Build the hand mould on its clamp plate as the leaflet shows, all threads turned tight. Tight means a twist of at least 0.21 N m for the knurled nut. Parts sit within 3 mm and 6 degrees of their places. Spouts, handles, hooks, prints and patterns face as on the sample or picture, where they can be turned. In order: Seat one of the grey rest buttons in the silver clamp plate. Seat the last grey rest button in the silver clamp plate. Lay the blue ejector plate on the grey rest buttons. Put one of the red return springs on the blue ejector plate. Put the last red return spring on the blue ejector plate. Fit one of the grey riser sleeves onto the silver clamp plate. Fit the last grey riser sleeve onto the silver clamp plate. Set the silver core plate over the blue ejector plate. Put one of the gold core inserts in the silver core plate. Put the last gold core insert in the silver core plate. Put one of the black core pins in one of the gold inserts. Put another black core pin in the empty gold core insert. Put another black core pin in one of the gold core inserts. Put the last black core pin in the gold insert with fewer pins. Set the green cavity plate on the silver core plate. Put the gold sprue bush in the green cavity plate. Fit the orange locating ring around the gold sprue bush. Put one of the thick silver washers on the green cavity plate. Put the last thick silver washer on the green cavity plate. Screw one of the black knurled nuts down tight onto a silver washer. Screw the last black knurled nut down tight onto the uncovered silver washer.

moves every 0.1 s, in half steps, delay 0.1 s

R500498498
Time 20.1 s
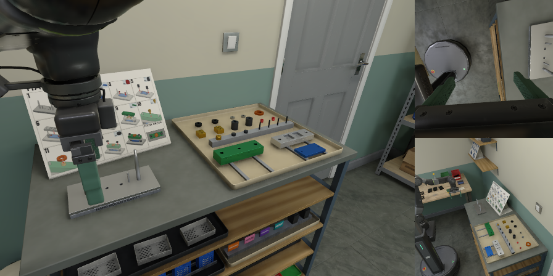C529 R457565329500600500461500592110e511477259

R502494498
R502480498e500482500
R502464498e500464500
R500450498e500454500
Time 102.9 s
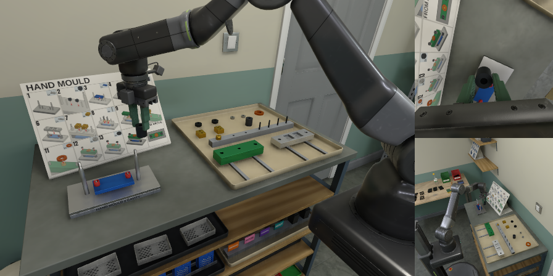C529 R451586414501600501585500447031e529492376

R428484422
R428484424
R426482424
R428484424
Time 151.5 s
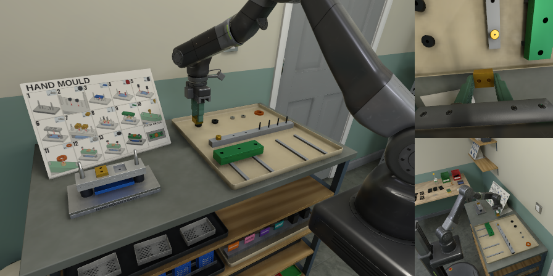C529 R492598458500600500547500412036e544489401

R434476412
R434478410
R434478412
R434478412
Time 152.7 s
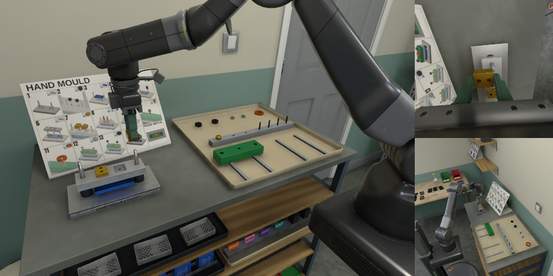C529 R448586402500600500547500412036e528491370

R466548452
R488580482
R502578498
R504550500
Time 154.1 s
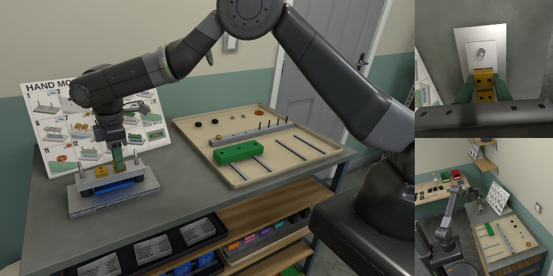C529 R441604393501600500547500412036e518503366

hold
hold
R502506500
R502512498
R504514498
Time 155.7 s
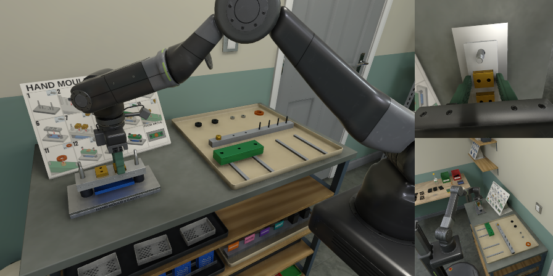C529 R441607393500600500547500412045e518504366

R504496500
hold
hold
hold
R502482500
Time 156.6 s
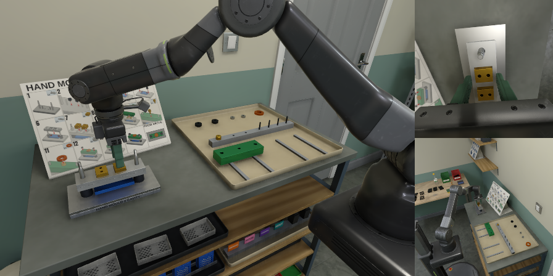C529 R441599393500600500547500412045e520500366

R558438542500498500500
R578470560500494500500
R588492566500494500500
R590504568500494498500
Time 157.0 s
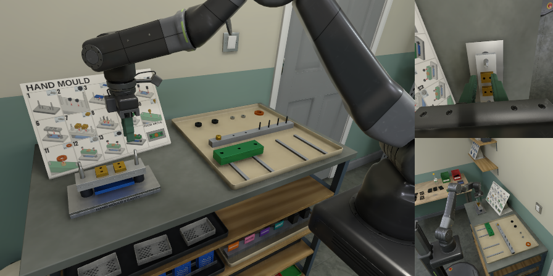C529 R451586401500600500549500413026e529489369

R592502568500494500500
R592504570500494500500
R592502570502496500500
R590504568502496500500
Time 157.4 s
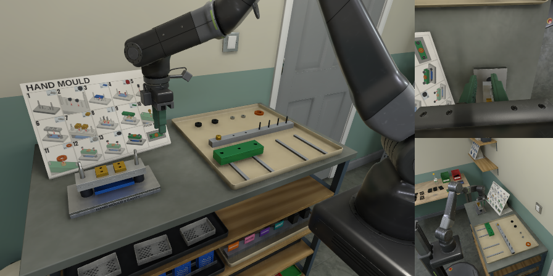C529 R470587416500600499553500415026e539481376

R590502568500494500500
R592504568500494498500
R592504568500494498500
R590504568500494500500
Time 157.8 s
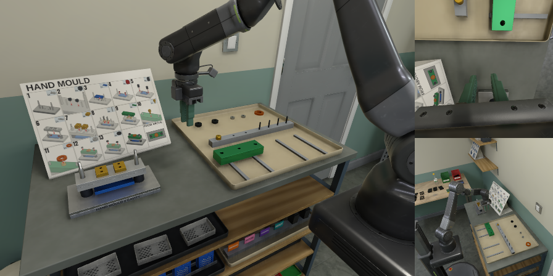C529 R489588431500600500556500417026e548477383

R590502570500494500500
R592502568502496500500
R592502568502496500500
R592504568500494500500
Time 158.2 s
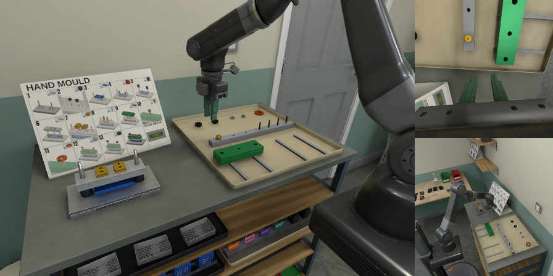C529 R508589446500600500559500419026e556474390

R592506568500494500500
R590504568500494500500
R590502568502494498500
R590504570502494498500
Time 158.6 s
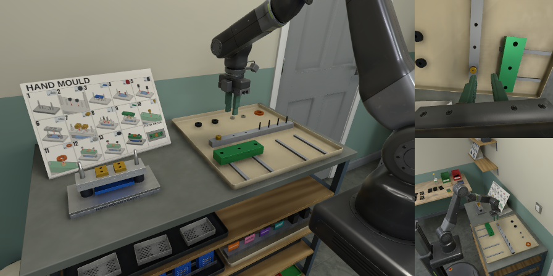C529 R527590460499600499563500422026e564474399

R590504568
R590506568500496500500
R586512566500494500500
R574536556500494500500
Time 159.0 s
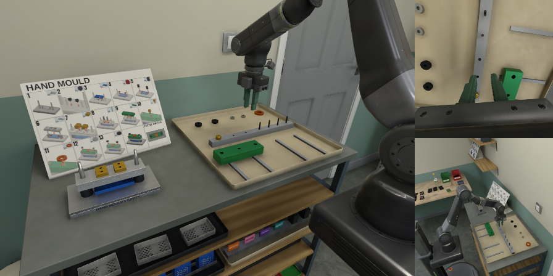C529 R546592475500600500565500424026e572476407

R558558544
R534558524
R514544508
R502522498
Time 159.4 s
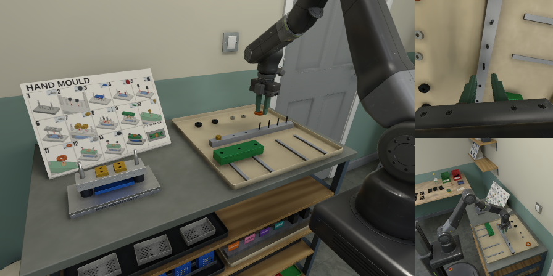C529 R558602485500600499567500426026e575482418

hold
hold
hold
hold
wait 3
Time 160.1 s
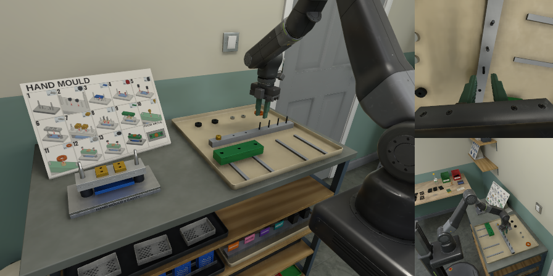C529 R558605485500600500567500426026e574483419

R500508498
R500518498502498500500
R500528498
R500534498
R500530498
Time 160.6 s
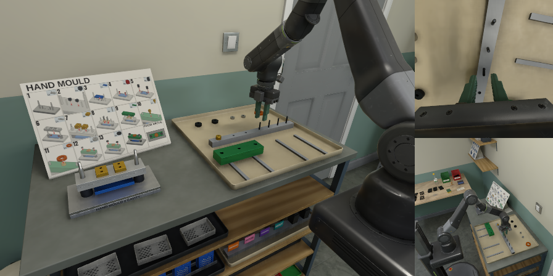C529 R558608485500600500568500427026e573485420

R500520498
hold
hold
R500498498500500500474
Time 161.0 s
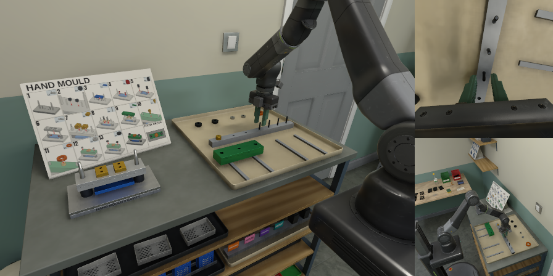C529 R558613485500600500568500427026e572487423

hold
hold
hold
hold
hold
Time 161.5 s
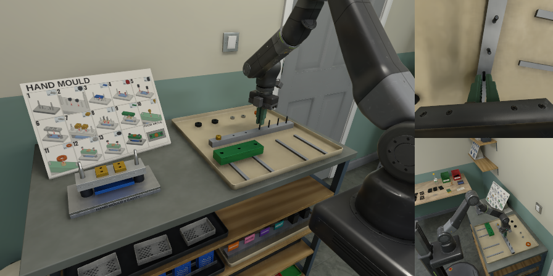C529 R558613485500600500568500427005e572487423

hold
hold
R502482500
R500460498
R494428494500498500500
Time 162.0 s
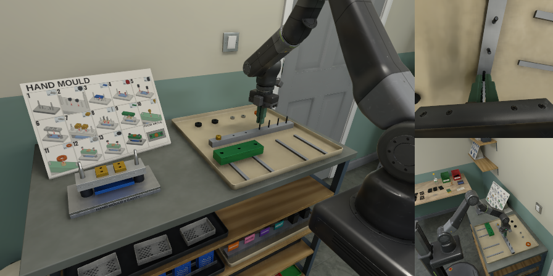C529 R558611485500600500568500427005e572487422

R484410486500494500500
R458420466500488500500
R432444446500480500500
R414468434500476500500
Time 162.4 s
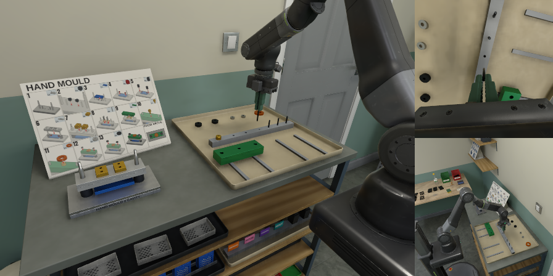C529 R552595481500600500573501431005e574478413

R410478432500474500500
R410484430500472500500
R410484430498472500500
R410484430498474500500
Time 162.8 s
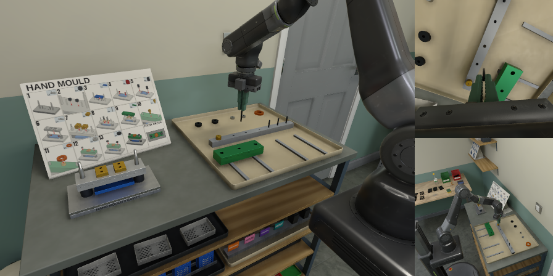C529 R533591466500600501585500447005e567475403

R410484432500474502500
R410484430500474502500
R412484430500474500500
R412484432500472500500
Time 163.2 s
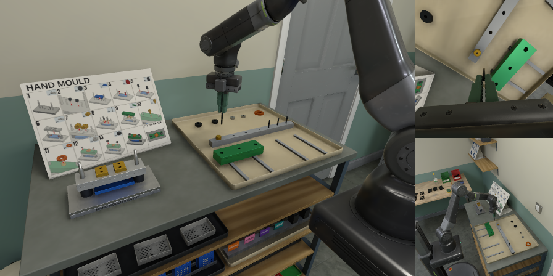C529 R513587452500600501593500464005e560474394

R410484432500472502500
R410484432498474502500
R412484430498474500500
R412484432500474500500
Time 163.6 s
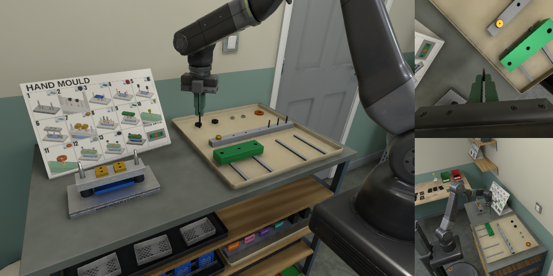C529 R493584437500600500599500484005e553475386

R412484432500474502500
R412484432500474502500
R412482432500472502500
R412484430500472500500
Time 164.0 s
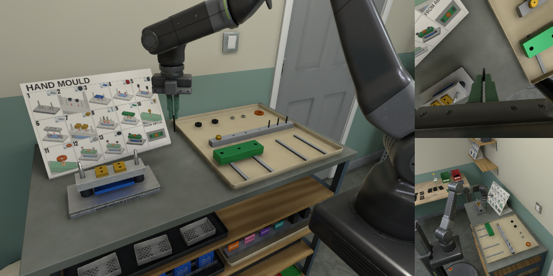C529 R474581423500600501600500503005e544478379

R412482430500474500500
R412484432498474502500
R412484432498474502500
R412484432500474500500
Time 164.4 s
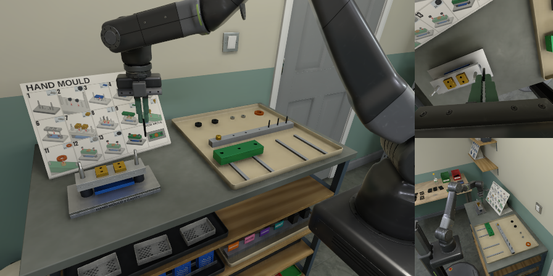C529 R455578408500600500597500523005e535485373

R412484430500472500500
R412488432500472502500
R418498436500476502500
R444538454500484502500
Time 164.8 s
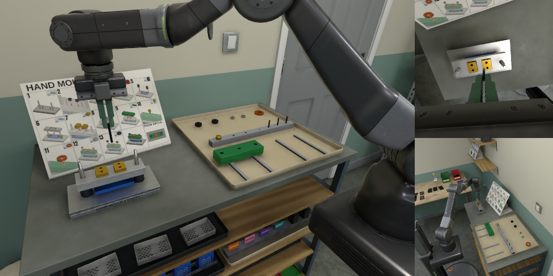C529 R435575394500600500591500542005e523496366

R472574476500490502500
R494574494
R502550500
R504522500
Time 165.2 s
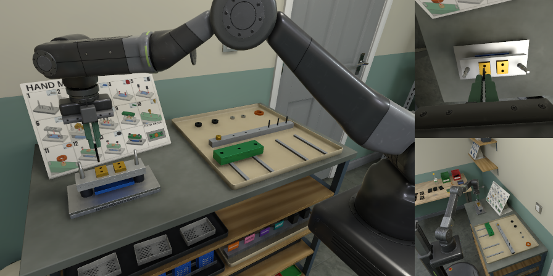C529 R429588389499600500588500548005e516506363

hold
R502498498
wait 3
R504496502
R506496502
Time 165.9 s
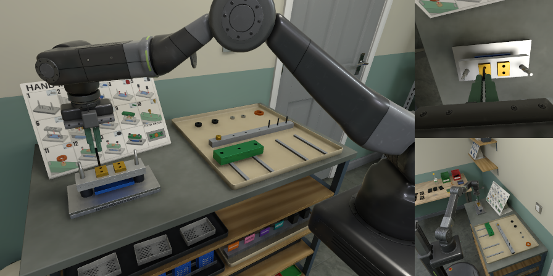C529 R429591389499600500588500547005e515507363

hold
hold
hold
R502506498
R502516498498500500500
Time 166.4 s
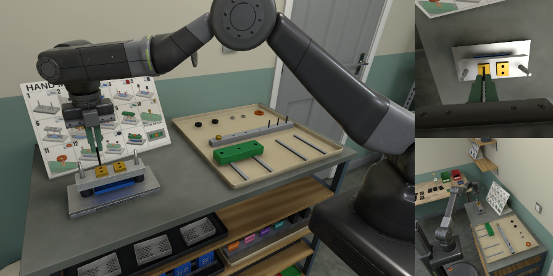C529 R430590390499600500588500547005e516506363

R502526498
R504532498
R504542498
R502548498
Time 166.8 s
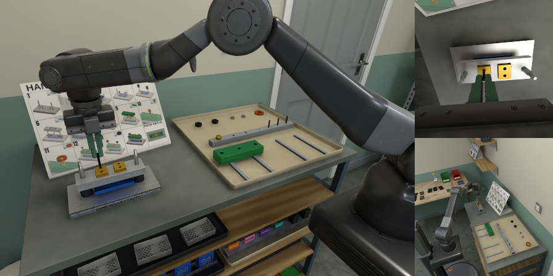C529 R429596389500600499588501547005e515508364

R502538500
R502522500
R504508500
R504504498500500500510
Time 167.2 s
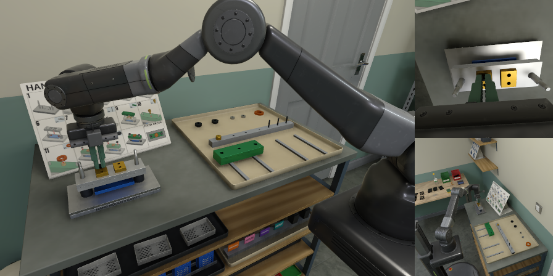C529 R429604389499600499588501547005e513512364

hold
hold
hold
hold
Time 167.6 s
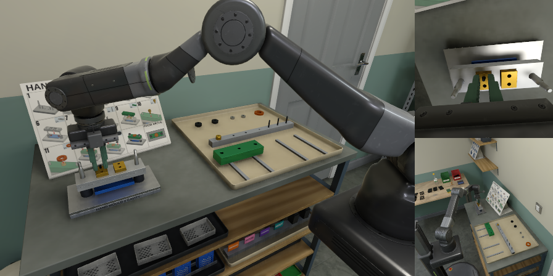C529 R430605389500600499588501547015e513512364

hold
hold
R502482500
R502460500
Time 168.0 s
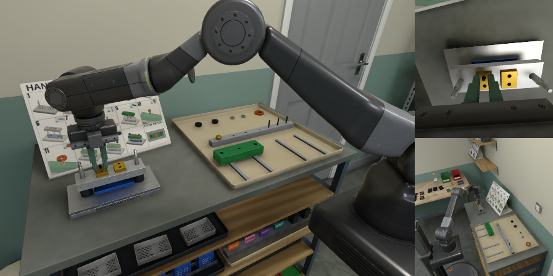C529 R430605389500600499588501547015e513512364

R504428502
R512410506500500500511
R538422524
R568452546
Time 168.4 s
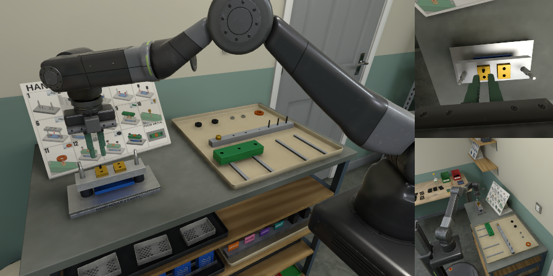C529 R430592390499600499588501547015e516506364

R586478560
R590494564
R592502564
R592502564
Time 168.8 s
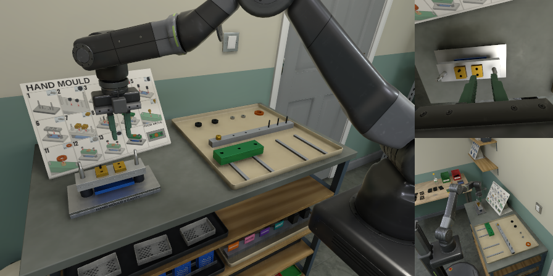C529 R446586401499600499588501547026e526493369

R594502564
R594502566
R592502566
R592502564
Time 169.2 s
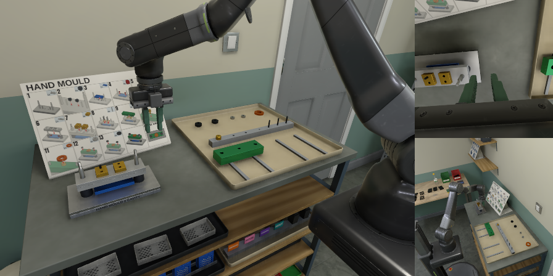C529 R465587415499600499588501547026e537484376

R592502564
R594502564502502500500
R592504566
R592502566
